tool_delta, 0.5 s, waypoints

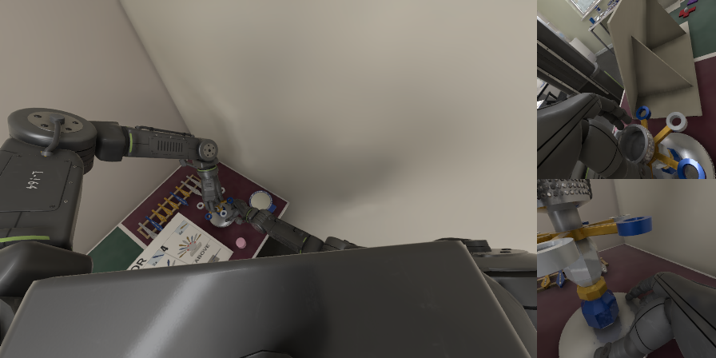R -177 756 257, -76 64 -12, -16 0 99, 47, tips 19 -1 105, 16 81 106, 5 37 61, -8 34 54, -18 33 49. L -202 613 250, 0 100 1, -12 -1 99, 55, tips 13 -5 105, 20 -73 106, 5 -73 105, -8 -34 54, -18 -33 49. Base. Head -5 61. Camera 782, 0 87 48, 100 0 0

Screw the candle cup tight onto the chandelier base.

R496499502501499499499t494499500i497497500m500500499r500500499l500500499 L499503500501500352501t500501500i500499500m500500500r500500501l501500500 B499500500 E500497
